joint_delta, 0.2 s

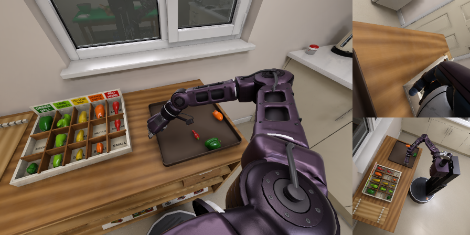R joints 86 66 -106 114 105 -37 -68, 436 -164 101, 32 3 -95, -10 99 0, 29, tips 12 11 104, 13 68 106, 6 37 62, -9 34 55, -18 33 50. Torso joints 684. Base. Head -34 49. Camera 114 -48 583, 54 -37 -75, -57 -82 0

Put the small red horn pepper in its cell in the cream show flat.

R497507502498509499486499t500500500i500500500m500500500r500500500l500501500 B499489472
